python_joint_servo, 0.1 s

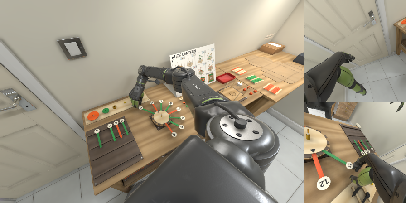R joints 71 39 -90 42 127 -86 -115, 512 -305 29, -1 6 -100, -34 94 6, 18, tips 15 30 124, 23 63 126, 6 63 125, -10 40 66, -22 39 59. L joints -24 73 69 114 86 -100 8, 325 494 344, 0 0 -100, -100 0 0, 96, tips 15 12 123, 21 -106 124, 4 -106 125, -13 -107 122, -28 -104 102. Torso joints 445. Base. Head -41 48. Camera 83 -50 607, 50 -44 -74, -66 -75 0
right.servo_j([1.238, 0.688, -1.565, 0.740, 2.224, -1.493, -2.006])
right.gripper.move(0.018)
right.move_thumb(0.015, 0.030, 0.124)
right.move_index(0.023, 0.063, 0.126)
right.move_middle(0.006, 0.063, 0.125)
right.move_ring(-0.010, 0.040, 0.066)
right.move_little(-0.022, 0.039, 0.059)
left.servo_j([-0.421, 1.278, 1.212, 1.984, 1.493, -1.742, 0.140])
left.gripper.move(0.096)
left.move_thumb(0.015, 0.012, 0.123)
left.move_index(0.021, -0.106, 0.124)
left.move_middle(0.004, -0.106, 0.125)
left.move_ring(-0.013, -0.107, 0.122)
left.move_little(-0.028, -0.104, 0.102)
torso.move(0.445)
base.move(0.000, 0.000, 0.000)
head.move(-0.717, 0.837)

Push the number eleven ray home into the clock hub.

right.servo_j([1.230, 0.692, -1.557, 0.711, 2.226, -1.495, -2.013])
right.move_thumb(0.015, 0.030, 0.125)
right.move_index(0.024, 0.062, 0.125)
right.move_middle(0.006, 0.063, 0.126)
right.move_little(-0.021, 0.039, 0.059)
left.servo_j([-0.421, 1.277, 1.213, 1.985, 1.493, -1.743, 0.139])
base.move(0.000, 0.000, -0.001)
